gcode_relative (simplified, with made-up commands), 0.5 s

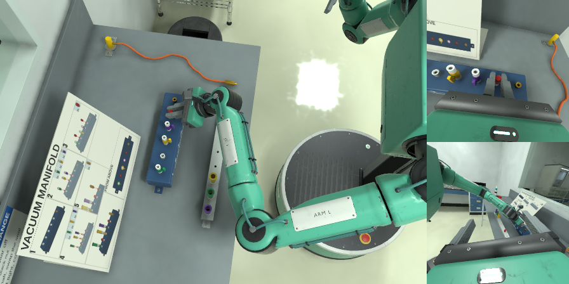R 371 -246 334, 28 96 -7, 91 -24 33, 110. L 721 37 77, 80 1 -59, 1 -100 0, 13. Base. Camera 505 548 1217, 6 -36 -93, -99 -16 0

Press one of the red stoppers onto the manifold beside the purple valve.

T1 G91 G1 X-0.3 Y0.0 Z0.1
T2 G91 G1 X-0.4 Y-0.5 Z-3.9 A0.0 B0.3 C0.0 S30.0
